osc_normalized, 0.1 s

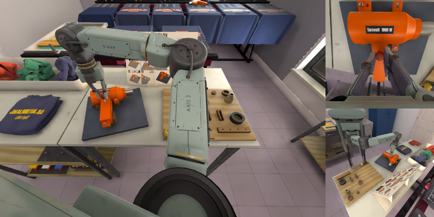R 534 435 127, 0 0 -100, 58 -82 0, 18. Base. Head 20 50. Camera 228 26 536, 60 22 -77, 34 -94 0

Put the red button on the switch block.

[-0.004, -0.001, -0.024, 0.000, 0.000, 0.000, 0.77, 0.000, 0.000, 0.000, 0.000, 0.000]
